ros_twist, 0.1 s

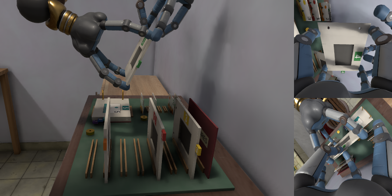R 698 -16 1190, -44 1 -90, 90 1 -44, 4, tips 0 -12 177, 120 0 176, 0 12 178, -116 0 177. L 658 -12 1120, 90 0 -43, 30 71 64, 185, tips 0 107 179, 97 -1 180, 3 -98 180, -100 2 180. Base. Camera 613 -627 1217, 13 93 -34, 99 -12 5

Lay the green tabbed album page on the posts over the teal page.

right_twist: {linear: {x: 0.082, y: -0.139, z: 0.005}, angular: {x: 0.00, y: -0.40, z: 0.01}}
right_gripper: {position: 0.004}
right_thumb: {thumb_x: 0.000, thumb_y: -0.008, thumb_z: 0.010}
right_index: {index_x: 0.092, index_y: 0.000, index_z: -0.061}
right_middle: {middle_x: -0.004, middle_y: 0.014, middle_z: 0.007}
right_ring: {ring_x: -0.112, ring_y: 0.000, ring_z: -0.061}
left_twist: {linear: {x: -0.034, y: 0.034, z: -0.045}, angular: {x: -0.01, y: 0.18, z: 0.00}}
left_gripper: {position: 0.170}
left_thumb: {thumb_x: 0.000, thumb_y: 0.000, thumb_z: 0.000}
left_index: {index_x: 0.000, index_y: 0.000, index_z: 0.000}
left_middle: {middle_x: 0.000, middle_y: 0.000, middle_z: 0.000}
left_ring: {ring_x: 0.000, ring_y: 0.000, ring_z: 0.000}
cmd_vel: {linear: {x: 0.000, y: 0.000}, angular: {z: 0.00}}
